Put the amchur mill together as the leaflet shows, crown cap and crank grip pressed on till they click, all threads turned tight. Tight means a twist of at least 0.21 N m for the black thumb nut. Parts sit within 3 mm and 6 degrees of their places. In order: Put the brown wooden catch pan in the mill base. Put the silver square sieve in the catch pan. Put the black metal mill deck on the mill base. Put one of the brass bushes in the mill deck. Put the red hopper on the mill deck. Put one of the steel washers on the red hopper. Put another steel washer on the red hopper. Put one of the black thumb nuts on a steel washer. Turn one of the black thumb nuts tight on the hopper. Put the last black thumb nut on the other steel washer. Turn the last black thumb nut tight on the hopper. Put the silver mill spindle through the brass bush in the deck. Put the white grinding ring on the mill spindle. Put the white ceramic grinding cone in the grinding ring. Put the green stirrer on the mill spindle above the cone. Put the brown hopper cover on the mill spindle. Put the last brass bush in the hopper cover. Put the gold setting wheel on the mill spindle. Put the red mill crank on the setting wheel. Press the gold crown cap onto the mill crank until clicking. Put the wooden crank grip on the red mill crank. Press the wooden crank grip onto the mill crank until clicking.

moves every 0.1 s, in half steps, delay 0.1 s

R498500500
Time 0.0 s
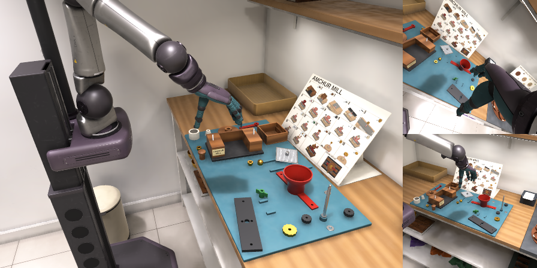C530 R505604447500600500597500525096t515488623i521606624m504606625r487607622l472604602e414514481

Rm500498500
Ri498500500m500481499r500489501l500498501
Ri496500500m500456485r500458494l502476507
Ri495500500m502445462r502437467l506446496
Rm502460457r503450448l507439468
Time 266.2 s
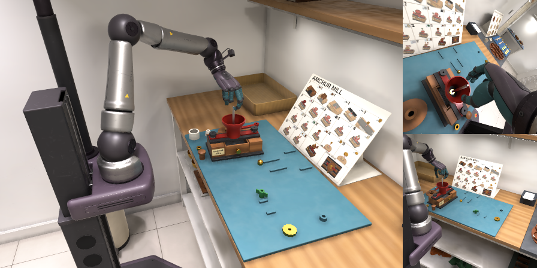C530 R522628528500600500566500425050t515515625i524580626m507580626r490541565l478540559e437547494

R390516570500430500500r500499501l501499501
R382546576500418500500
R380560578500412500500r500500501
R380566578500408500500
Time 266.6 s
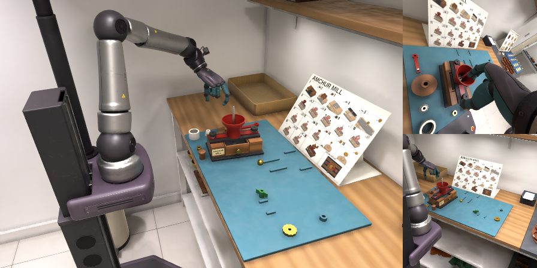C530 R508628537500600500586500449064t515507625i524586625m507586626r490540566l479539560e430543485

R382574574502408500500
R394592568502412500500
R412610554502422500500
R438624538500440500500
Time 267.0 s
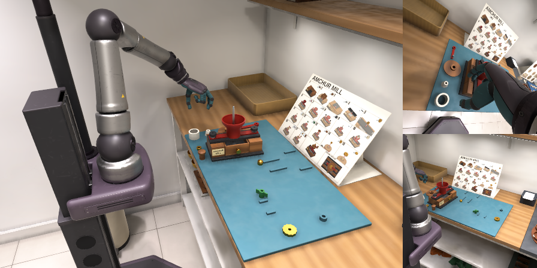C530 R488642551501600500600499502064t515507625i524586625m507586626r490540566l479539560e427541481

R462624520500458502500
R482606508
R494580500
R500550496
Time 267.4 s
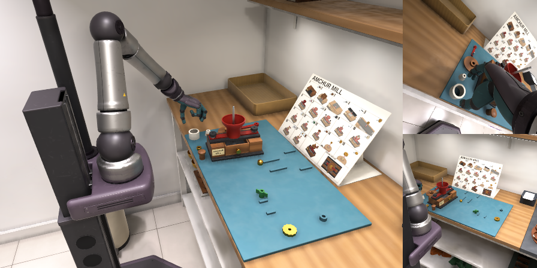C530 R481660555500600499597500525064t515507625i524586625m507586626r490540566l479539560e426544490

R500526496
hold
hold
R500500498
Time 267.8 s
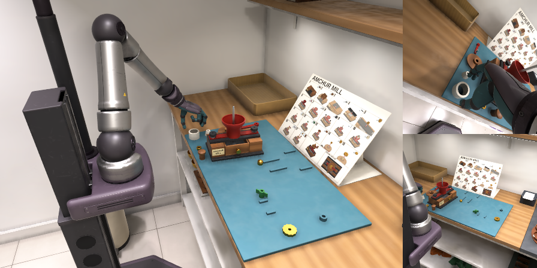C530 R481665554500600500597500525064t515507625i524586625m507586626r490540566l479539560e426547495

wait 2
R500518498
R502534498
R502546498
R502544498
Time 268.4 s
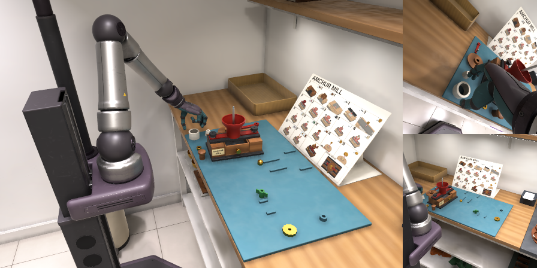C530 R482667554500600500597500525064t515507625i524586625m507586626r490540566l479539560e425548497

R500530496
hold
hold
R498500498t500504500i500495500m500495500
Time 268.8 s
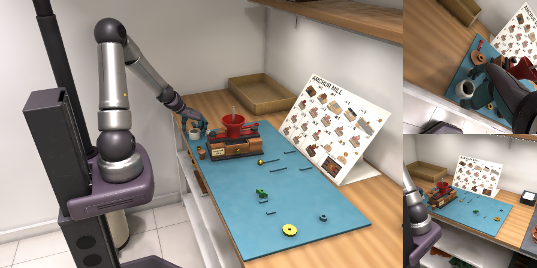C530 R482673554500600500597500525064t515507625i524586625m507586626r490540566l479539560e424551502

hold
Ri500495500m500495500
Rt500503500i500495500m500495500
Rt500503500i500495500m500495500
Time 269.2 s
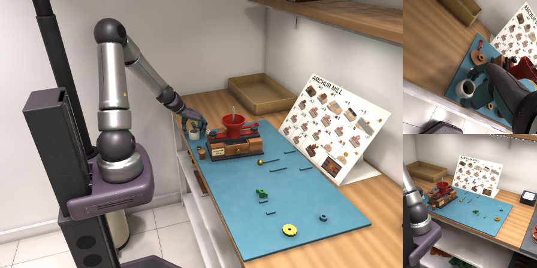C530 R482673554500600500597500525056t515511625i524581625m507581626r490540566l479539560e424551502

Rt500504500i500495500m500494500
Rt500504500i500495500m500494500
Rt500504500i500495500m500499500
Rt500505500i500495500
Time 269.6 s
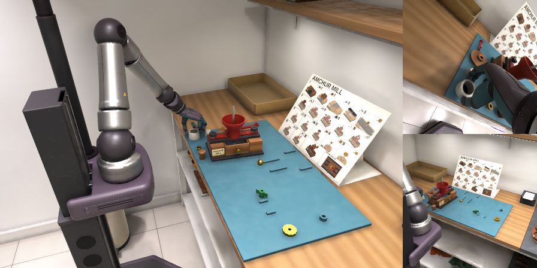C530 R482673554500600500597500525046t515515625i524575625m507575626r490540566l479539560e424551502

Rt500504499i500499500m500497499l500500499
Rt501509498i499497499m500494498r500500497l500500498
Rt501514498i499494499m499492498l501500497
Rt501514498i499493499r500500497
Rt501515498i500492499m500492498r500500497l501501497
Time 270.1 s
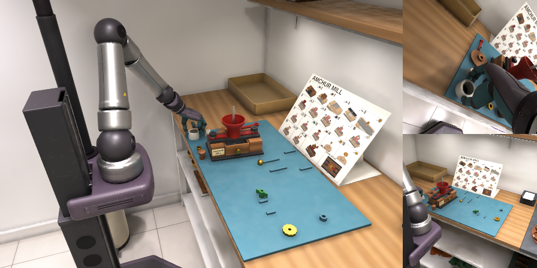C530 R482673554500600500597500525043t515516624i523574625m506574625r490540564l479539558e424551502

Rr500500497
Rr500500497l500500498
Rr500500497l500500498
hold
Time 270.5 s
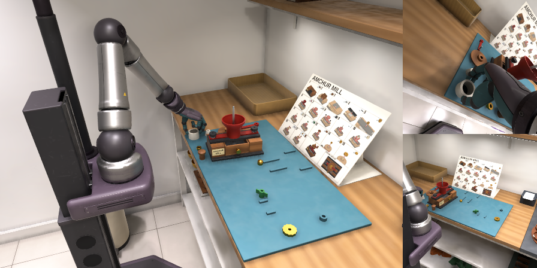C530 R482673554500600500597500525042t515516624i524573625m507573625r490540560l479539555e424551502

Rr500501497l500501498
R500496498
R500480498
R500458498r500501499l500501499
R498426498
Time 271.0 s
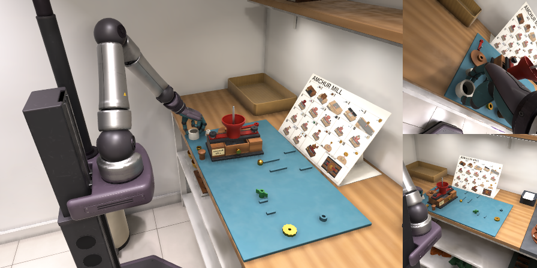C530 R482673554500600500597500525042t515516624i524573625m507573625r490541557l479540552e424551502

R498396496
R500370496r499501499l500501499
R502354494500502500500
R512350488500510500500
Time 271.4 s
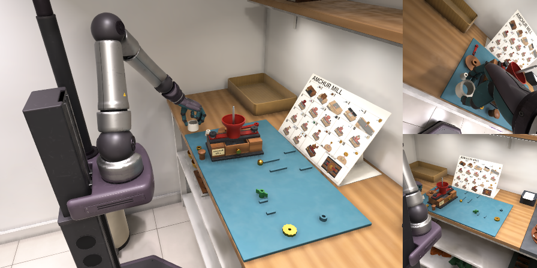C530 R482659554500600500597500525042t515516624i524573625m507573625r490542556l478542551e426544490

R528352478500524500500
R556370460500538500500
R582390442500550500500
R602416426500560500500
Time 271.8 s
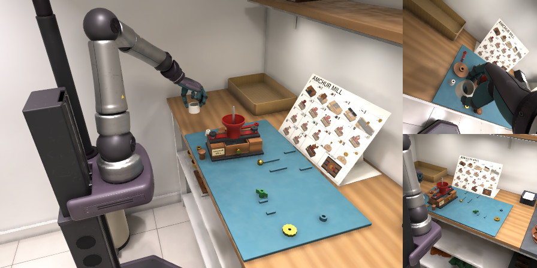C530 R486636552500600500599500515042t515516624i524573625m507573625r490542556l478542551e427540475

R614432418500566500500
R620442414500566500500
R622448414500564500500
R616454416500558500500
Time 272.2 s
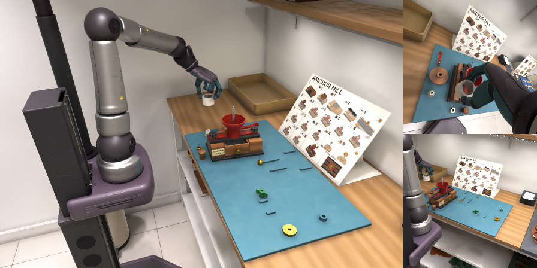C530 R500625542500600500599500487042t515516624i524573625m507573625r490542556l478542551e429539474

R606462424500550500500
R584480440500536500500
R560498456500524500500
R532508474500514500500
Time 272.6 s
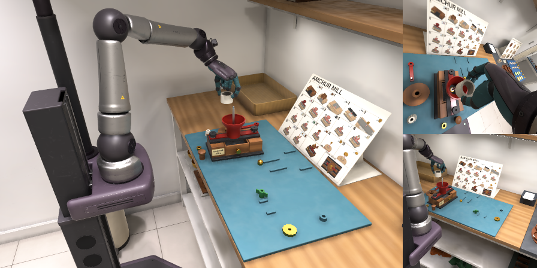C530 R520618529500600500589500455042t515516624i524573625m507573625r490542556l478542551e433541479

R514506486
R504502492500502498500
hold
hold
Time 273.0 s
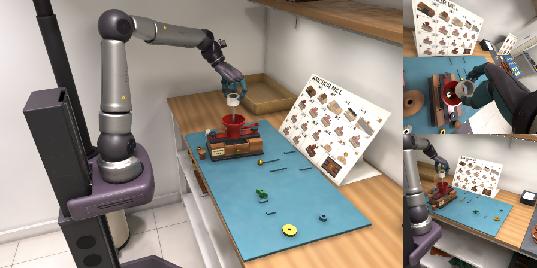C530 R524620526500600500586500449042t515516624i524573625m507573625r490542556l478542551e435542481

hold
R500512496
R502530494
R502548494m500493499r500501500
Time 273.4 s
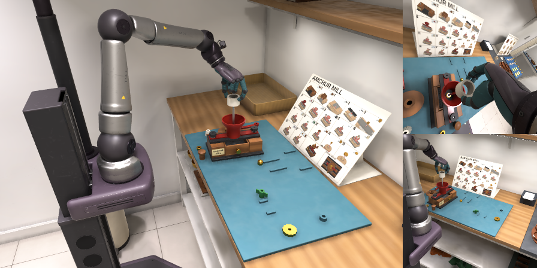C530 R525621526500600500586500450042t515516624i524573625m507573625r490542556l478542551e435542481

R500560494
R498566496i498492498
R498566496
R498568498
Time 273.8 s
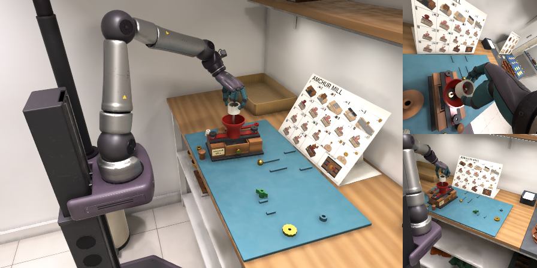C530 R525630525500600500586500450042t515516624i524573625m507573626r490543556l478542551e436543484

R498566498
R498560498
R498550498t501512498i500494499m500495498
R498534496t500504500i500498500m500498500
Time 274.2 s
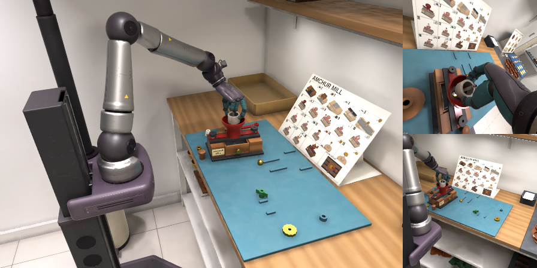C530 R525640525500600500586500450042t515516624i523573625m507573626r490543556l478542551e438545489

Rt500499500i500501500m500501500
Rt500497500i499503500m500503500
Rt500496500i500504500m500504500
Rt500497500i500503500
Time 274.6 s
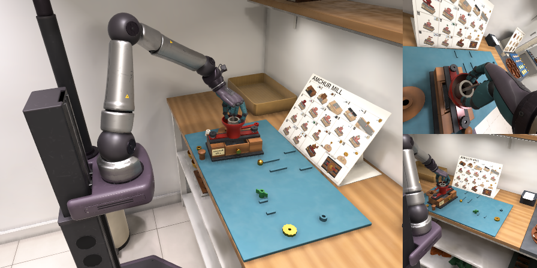C530 R525644525500600500586500450047t515514624i523575625m507575626r490543556l478542551e439546491

Rt500501500i500503500m500504500r500498503l501498503
Ri500502500r500497504l501497504
R498494498r500497504l501498505
R498470498r500499503
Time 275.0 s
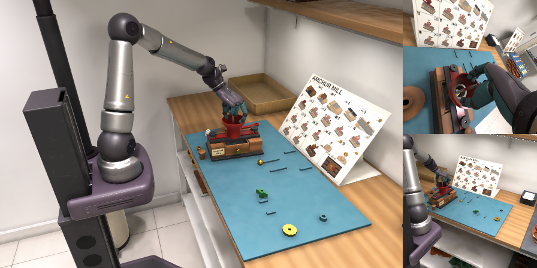C530 R525644525500600500586500450050t515513624i523579625m507578626r490540559l479540554e439546491

R498440500t500506500i500495500m499495500r500500506l500500505
R492404508500498500500
R480384522500490500500t500505500i500495500m500494500
R452408554500474500500t500501500i500499500m500499500
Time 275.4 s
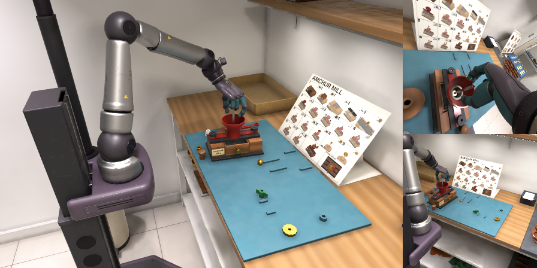C530 R524634526500600500587500450041t515518625i523575625m506575626r490540565l478539559e437544488

R428448586500454500500t500506499i500497500m500497499r500500499l501500499
R408498610500436500500t500502500i500499500r500501500l501500500
R402532622500424500500t500507499i500496500m500495499r500500499l500500499
R402560618500420500500t500499500i501500500m500501500r500500501l500500501
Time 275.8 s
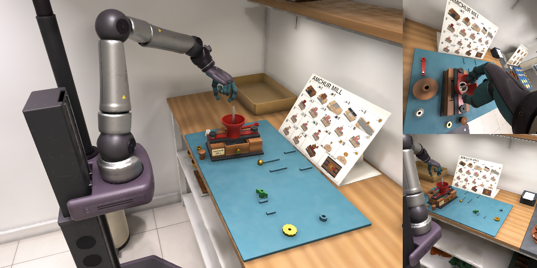C530 R514627539500600500596500473035t515522624i523572625m506571625r490540565l479539559e433542482

R410582608500422500500
R428612584500432500500i500501500e496516546
R448636560502444500500
R470650532502462500500
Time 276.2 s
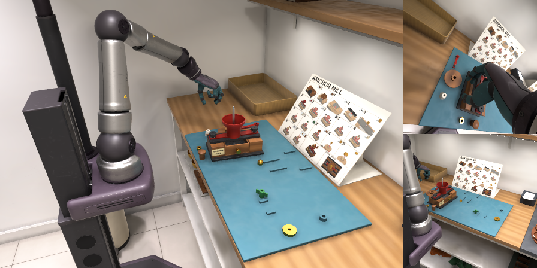C530 R502637555500600499600500509035t515522624i524572625m506572625r490540566l479539560e432543485

R484648512
R494624500
R498594496
R500558496
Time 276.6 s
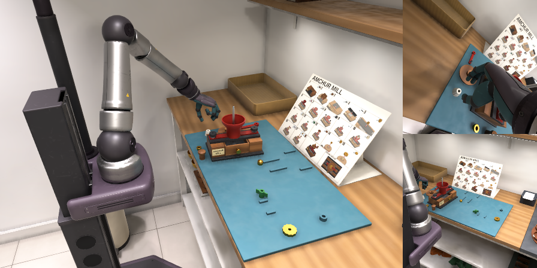C530 R498662559500600500597500526036t515521624i524572625m506573625r490540566l479539560e432549498

R500532496
hold
hold
hold
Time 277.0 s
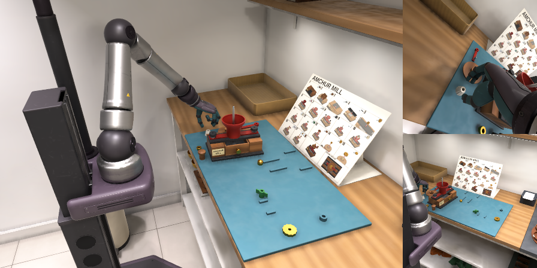C530 R498668559500600500597500526036t515521624i524572625m506573625r490540566l479539560e431552503

hold
R498518498
R498536496
R498546496
R498544496
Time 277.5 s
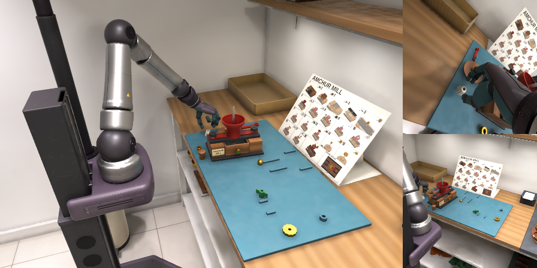C530 R498669559500600500597500526036t515521624i524572625m506573625r490540566l479539560e431553505

R500530496
hold
hold
R498500498t500505500i500495500m500496500
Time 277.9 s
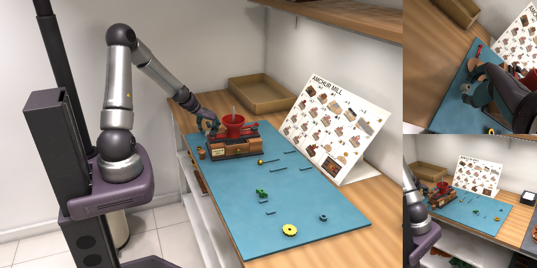C530 R498676559500600500597500526036t515521624i524572625m506573625r490540566l479539560e430557510

hold
Ri500495500m500496500
Rt500503500i500495500m500496500
Rt500503500i500495500m500496500
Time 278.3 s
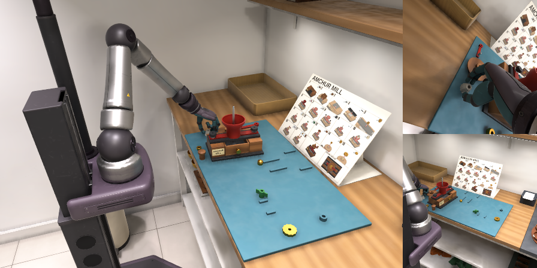C530 R498676559500600500597500526027t515526624i524567625m506569625r490540566l479539560e430557510

Rt500503500i500495500m500496500
Rt500503500i500495500m500496500
Rt500504500m500496500
Rt500499500i500500499m500496500
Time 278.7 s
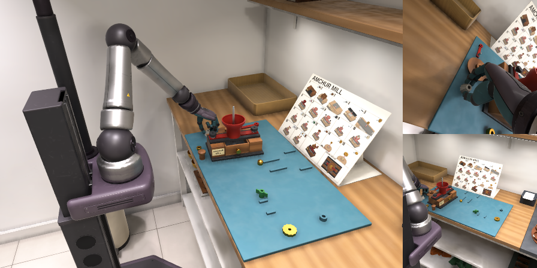C530 R498676559500600500597500526019t515529624i524562626m506564625r490540566l479539560e430557510

Rt500501500i500497499m500499500
Rt500506499i499495499m500499499r500500499l500500498
Rt500508498m500499499r500500497
Rm500498499l501500497
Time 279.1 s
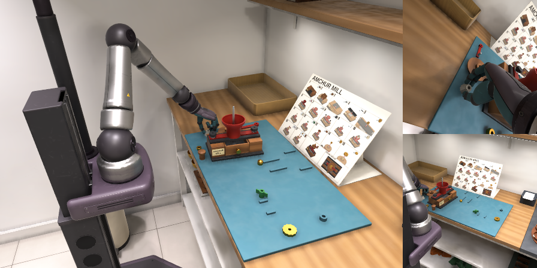C530 R498676559500600500597500526018t515528625i524561625m506562625r490540566l479539560e430557510

Rt500508498i499495499m500497499r500500497
Rr500500497l501501497
Rt501508498m500496499r500500497
hold
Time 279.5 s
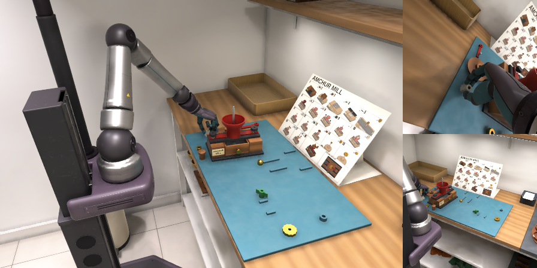C530 R498676559500600500597500526016t515530624i524560626m506562625r490540562l479540556e429557510

Rr500501497l500500498
Rl500500498
R500496498l500500498
R500480498r500501498l500501498
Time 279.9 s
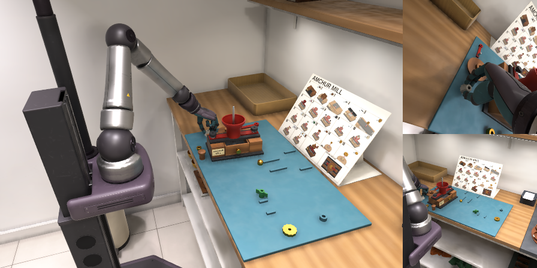C530 R498676559501600500597499526016t515530624i524560626m506562625r490541559l479540553e429557510

R500458498
R500426498
R500400496
R500374496500504500500
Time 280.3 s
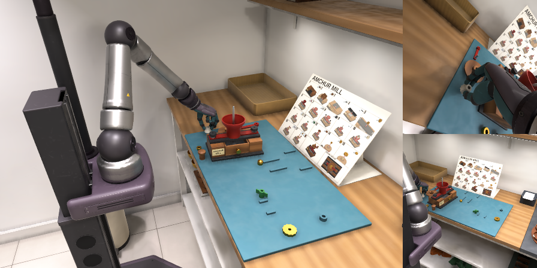C530 R498669559501600500597499525016t515530624i524560626m506562625r490542557l478541552e430554506

R502358492500510500500
R512352480500528502500
R524354464500548502500t502509498i499495498r499501499
R542368444500566502500t502510498i499494498
